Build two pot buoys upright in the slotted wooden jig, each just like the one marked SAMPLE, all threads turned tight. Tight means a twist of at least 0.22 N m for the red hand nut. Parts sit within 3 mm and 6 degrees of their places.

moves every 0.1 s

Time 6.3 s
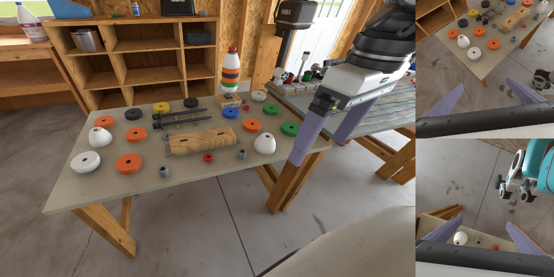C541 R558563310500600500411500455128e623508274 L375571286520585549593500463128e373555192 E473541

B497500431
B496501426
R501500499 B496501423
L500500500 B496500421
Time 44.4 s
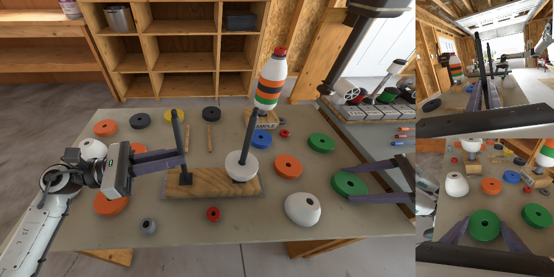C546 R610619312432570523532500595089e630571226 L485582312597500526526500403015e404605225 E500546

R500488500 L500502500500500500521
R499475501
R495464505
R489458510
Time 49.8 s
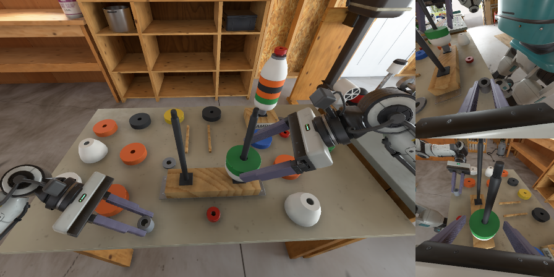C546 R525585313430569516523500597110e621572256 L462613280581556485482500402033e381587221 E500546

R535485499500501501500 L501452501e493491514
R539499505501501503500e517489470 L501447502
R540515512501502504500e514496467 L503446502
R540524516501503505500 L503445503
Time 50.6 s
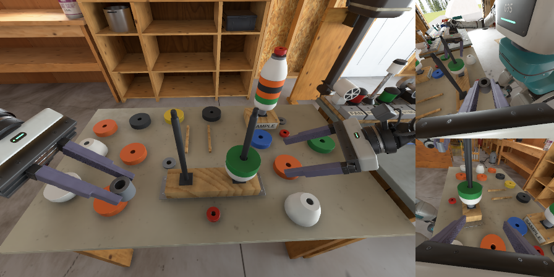C546 R558596322424560523529500596110e630569235 L464566283581557485482500402033e374573244 E500546

R534524514501503504500 L507446509
R528520512501502503500 L511448514
R520515509501501502500 L516452520
R511507505 L523464529501501499500
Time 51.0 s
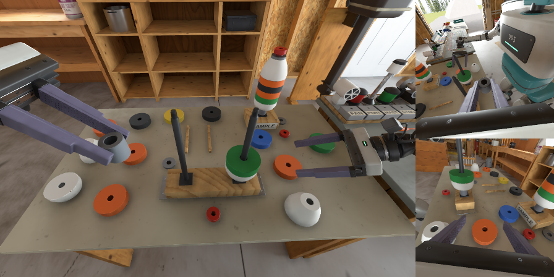C546 R570605327421556526532500595110e628573235 L468544289581556484481499402033e378562264 E500546

R503503502500501500500 L528476537501501499500
R500501500 L530489540500503499500
L529498538501505499500
L524504531501505499500
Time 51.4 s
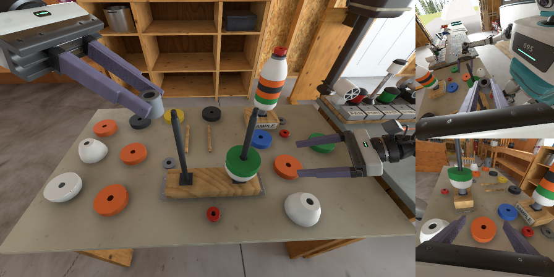C546 R571605327421555527532500595110e628573234 L480538305580556479475499403033e393557282 E500546

L517505522501504500500
L509503512
L503502504
hold
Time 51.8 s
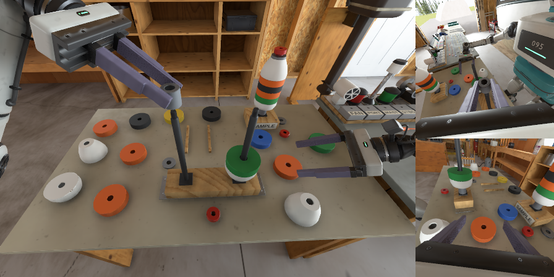C546 R571605327421556527532500595110e628573234 L485539311579556476472500404033e399556287 E500546

hold
R498505501 L498506501
R497510502 L497513501500500499500
R496513502 L498517501
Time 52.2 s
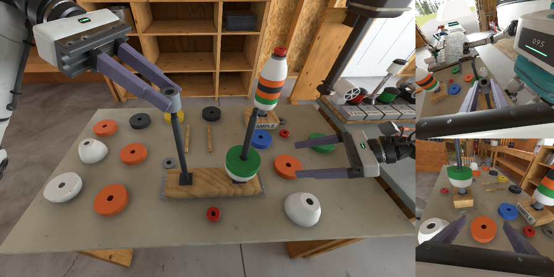C546 R571608328421556527532500595110e628574235 L485542311580556477472500404033e398558285 E500546

R496513501 L500518500
R496515501 L501522500
R496516502 L500526500
R496513502 L499534500
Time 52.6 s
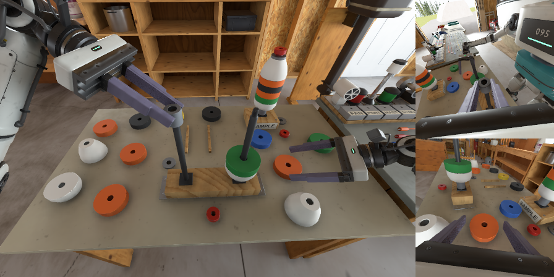C546 R569614329421555527532500595110e626577235 L485552311580555477472500404033e396563282 E500546

R496511501 L500541500
R497510501 L500545500
R498509501500500500467 L500546500
R499505501 L500547500
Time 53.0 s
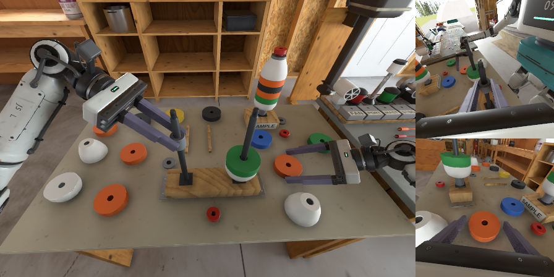C546 R567618329421555527532500595110e624579236 L485571311580555477472500404033e394573274 E500546

L500547500
L499547500500500501500
L499546500
L500544500
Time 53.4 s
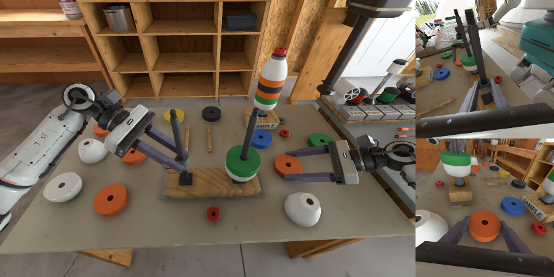C546 R567619329421555527532500595089e624579236 L485591311580555476472500404033e393580267 E500546

L500540500e504515488
L500530500
L500519500500500500522
L500510500
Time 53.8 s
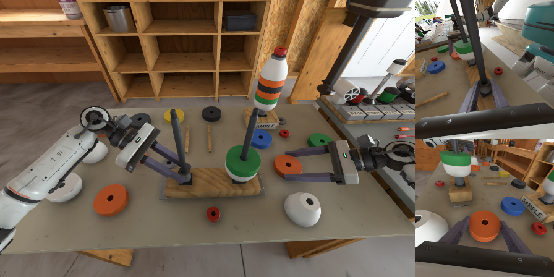C546 R567619329421555527532500595089e624579236 L485605311580555476472500404033e395585263 E500546

hold
hold
hold
hold
hold
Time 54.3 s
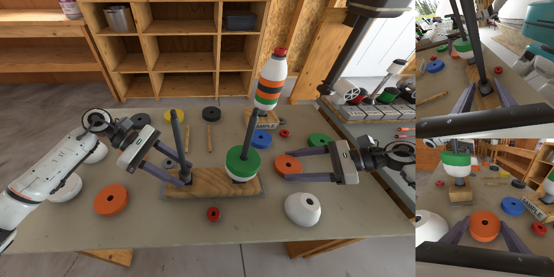C546 R567619329421555527532500595089e624579236 L485606311580555476472500404055e395586263 E500546

hold
R500488500 L490493503
R499475500 L479486506500499500540
R497461499500499499500 L470484506500495500540
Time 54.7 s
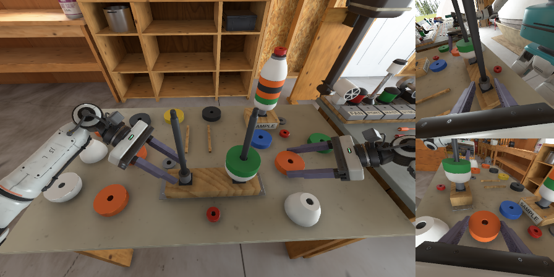C546 R567612329421556527532500595089e625577236 L479602312580556478473500404055e393584263 E500546

R494453498 L465487505500490500540
R490449496500498500500e507486506 L467493502500485500540
R486448494500496501500 L471499500500482500540
R483448494500496501500 L473502498500481500531
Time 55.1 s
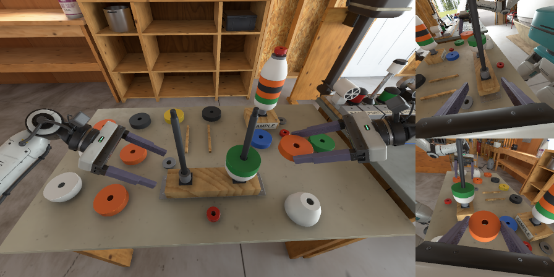C546 R562589327421556524529500596089e629570239 L465599313583556497497500400106e381579250 E500546

R481448494500496501500 L473502498500481500500
R481449493500496501500 L472502498500481500500
R482449494500496500500 L472502499500481499500e481477458
R482450494500496500500 L473502498500482499500e485476460
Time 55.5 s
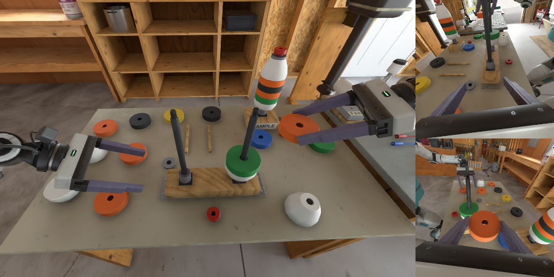C546 R554567324419556519523500597089e629565247 L452600312580555521526500403109e370570231 E500546

R482450494500496501500 L474503498499483500500e491484461
R482450494500496501500 L473503498499482500500e501500460
R480451494500495500500 L471503498500481500500e507509458
R472457491501493500500 L470504497500481500500e511511458
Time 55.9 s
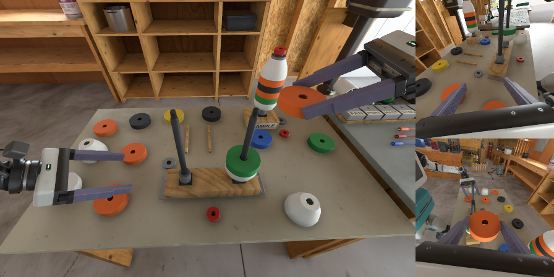C546 R545545322418556513516500599089e625559260 L440601311572555543551500414109e370568213 E500546

R464465487501491501500 L470503497500481500500
R458481485500489501500 L469502497500481500500
R456497484500487500500 L469503497499481500500
R462504487500489501500 L469503497499481500500
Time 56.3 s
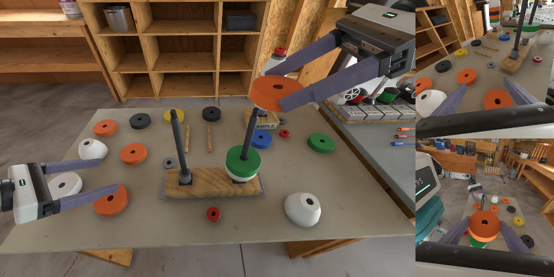C546 R527539315417556499499500600089e616556274 L427602310556556561574499432109e377573197 E500546

R472504490500492501500 L469503497500481501500
R485502494500495501500 L470502497500481501500
R495500498 L470502497500481500500
R500500500500500500500 L469502496500482500500
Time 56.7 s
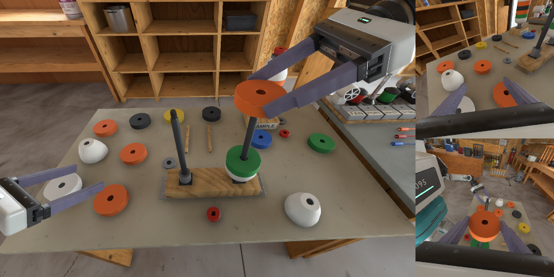C546 R522540313417555494493500600089e612557278 L413603308536556575590500456109e385575185 E500546

L469502495500482500500e523512482
R500500500 L468502495500481500500e529520486
L469503495500481500500e528519489
L470503495500481500500
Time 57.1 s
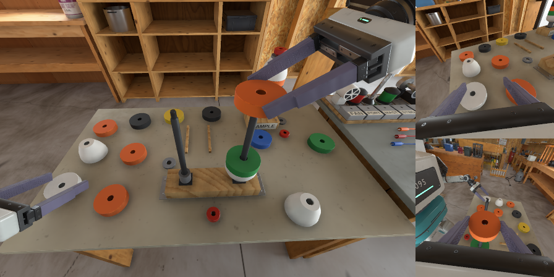C546 R522540313417556494493500600089e612557278 L399604306514556582599500483109e396582178 E500546

L471502495500482500500
L475501496500485500500
L481501496500489500500
L490501498500494500500
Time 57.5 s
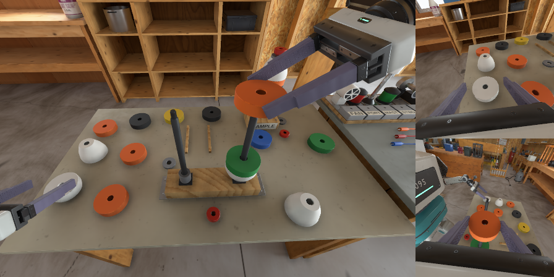C546 R522540313417556494493500600089e612557278 L390605304497555583600500504109e403587177 E500546

hold
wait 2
L500500500
L500501500
R500506500 L500504501
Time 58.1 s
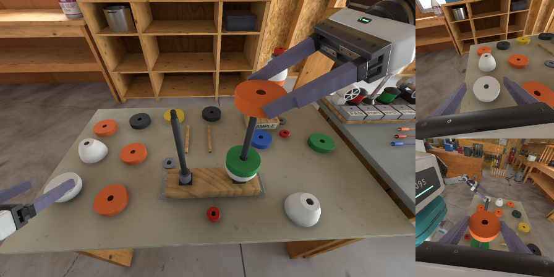C546 R522540313417556494493500600089e612557278 L390605304497555583600500504109e404587177 E500546

R499512500 L500508503
R499515500 L500510504
R500517500 L500511504
R501520500 L501513504
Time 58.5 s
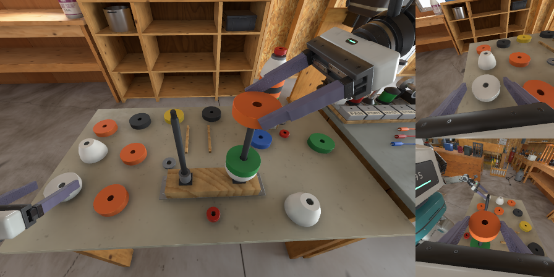C546 R521547313417555494493500600089e613561276 L390610306497555583600500504109e405589178 E500546

R501523500 L501513505e500503503
R500529500 L500511505
R499536500 L500509504
R500541500 L500508503
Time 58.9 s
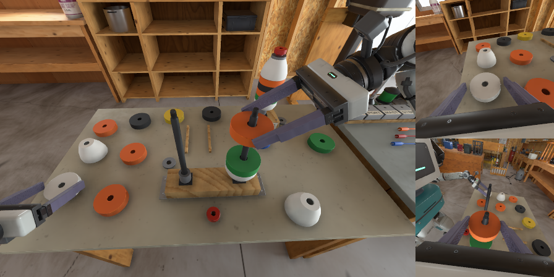C546 R521561313417555494493500600089e615567270 L390614308497555583600500504109e405590179 E500546

R500543500 L500508502499500500468
R500541500 L500505501
R500537500
R501529500
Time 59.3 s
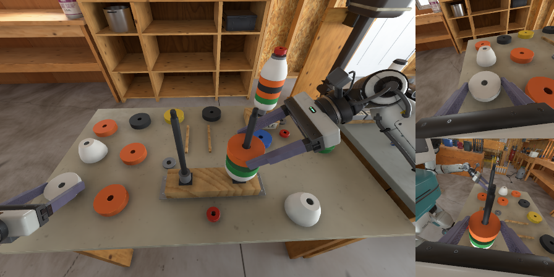C546 R521578313417555494493500600089e616574263 L390616309497556583600500504089e405591180 E500546

R500520500500500500522 L500500500
R500510500
R500503500
hold
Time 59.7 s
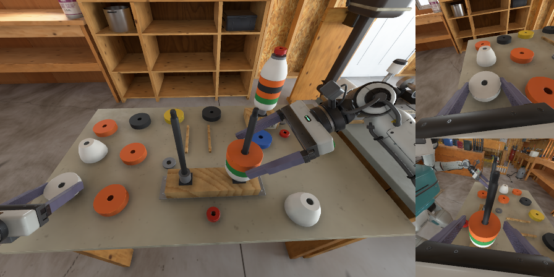C546 R521582313417555494493500600111e616576260 L390616309497556583600500504089e405591180 E500546

hold
hold
R510493501 L500488500
R521487502 L501475501
R533485505500502499497 L506463506500502500500
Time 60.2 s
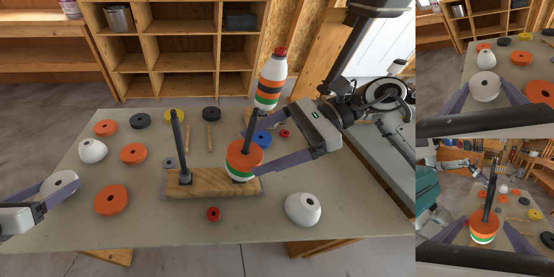C546 R526579313417555494493500600111e618574260 L390611309497556583600500504089e404590181 E500546

R541487510500504499500 L512457512501505500500
R545498516500507498500 L520458519500509500500e464490528
R546511521500509497500 L528462526500512500500e459486537
R547518524500511497500 L532466530500514500500e459483543
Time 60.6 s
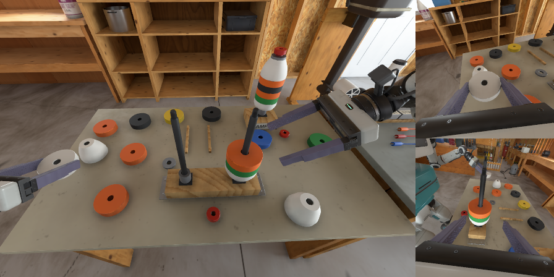C546 R545579320418558502503500600108e624569254 L398593317507556582600500492089e389587193 E500546

R547519525500512497500 L534467530501515500500e462479545
R546519525499512496500 L535467529501516500500
R546519525499512496500 L536466526501516500500
R546519525499512497500 L538464521501517500500
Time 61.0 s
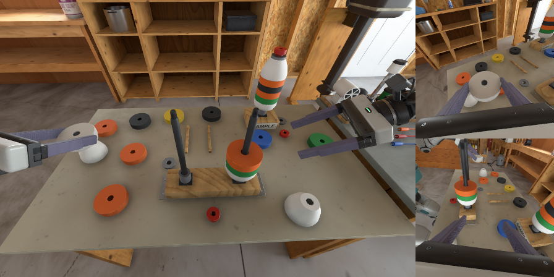C546 R565587331423561516520500598108e628566248 L414579329526556579595500469089e373575213 E500546

R546519525500512497500 L540463515500517500500
R547519525500513496500 L540462506500518499500
R547519525499513496500 L541461498501518499500
R547519525499512497500 L541462489501518499500
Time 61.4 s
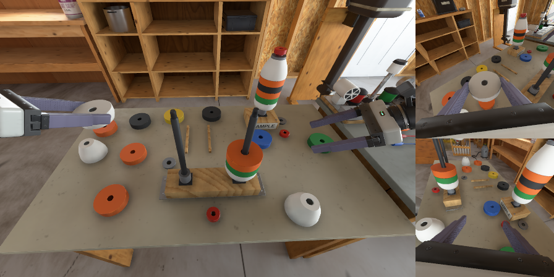C546 R586595342430565529538500592108e628565248 L431562332545556569584500445089e364553226 E500546

R546519525499512497500 L540464482501517499500
R544518523498512497500 L539465476501517499500
R542517522498511497500 L538466472500516500500
R535514519499509497500 L537466471500516500500e504452499
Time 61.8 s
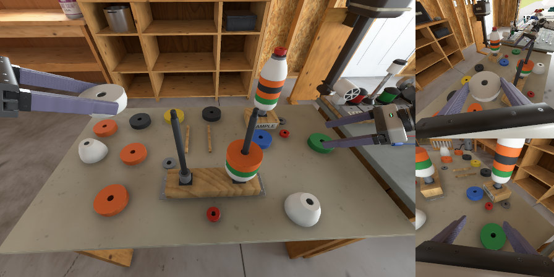C546 R606603352438568538553501585108e626565254 L448547323560556556568500427089e363530228 E500546

R526511514500507498500 L539468472500517499500e506459501
R514506507500504498500 L544475476500518498500
L549482482500517499500
R500500501 L550493490501516499500
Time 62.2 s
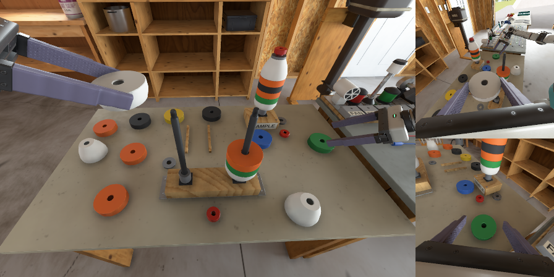C546 R613606355442569542558500581108e625564257 L464537313571556542551500414089e368509231 E500546

L548501497501515499500
L540504500500512499500
L529503501500508499500
L515502500
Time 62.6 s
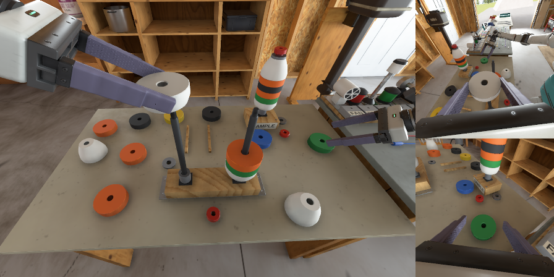C546 R612606356442570542559500581108e625564257 L484537312578557526532500405089e375498243 E500546

L504501500501501499500
hold
hold
R499505501 L500507501
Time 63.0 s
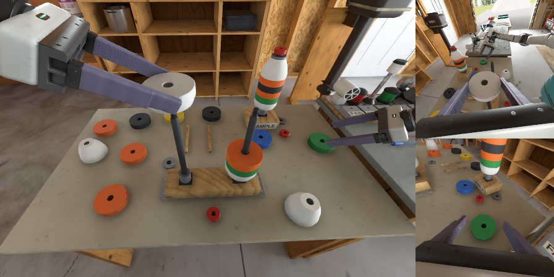C546 R612606356442570542559500581108e625564257 L485537312579556526531500405089e376498244 E500546

R498510502 L499514501
R497514503 L499518500
R497514502 L499519500
R497514502 L500522500
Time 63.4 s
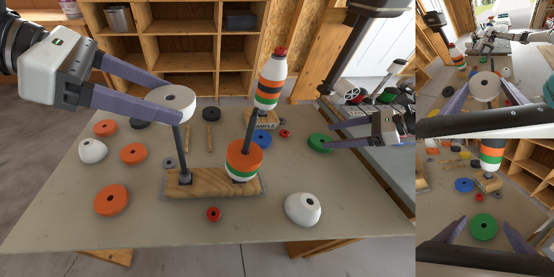C546 R611611357442570542559500581108e623566258 L485544312579556526531500405089e375500245 E500546

R497515502 L500527500
R498514502 L500536500
R498512502 L500543500
R498510502 L500547500
